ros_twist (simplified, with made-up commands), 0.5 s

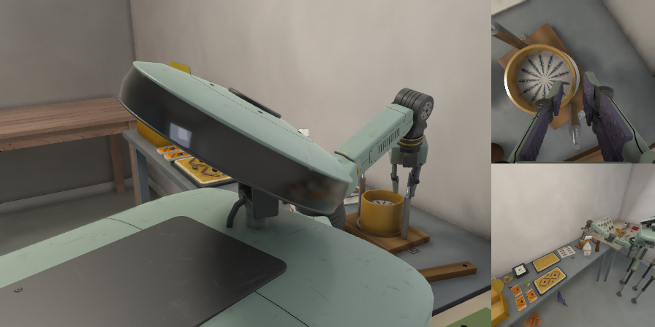R 910 192 147, 28 16 -95, 58 -81 4, 26. Base. Camera -180 -322 621, 67 67 -33, 70 -71 -3

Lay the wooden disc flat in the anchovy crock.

twist: {linear: {x: -0.057, y: 0.058, z: 0.160}, angular: {x: 0.03, y: -0.51, z: 0.09}}
gripper: {position: 0.059}
cmd_vel: {linear: {x: 0.000, y: 0.000}, angular: {z: 0.000}}
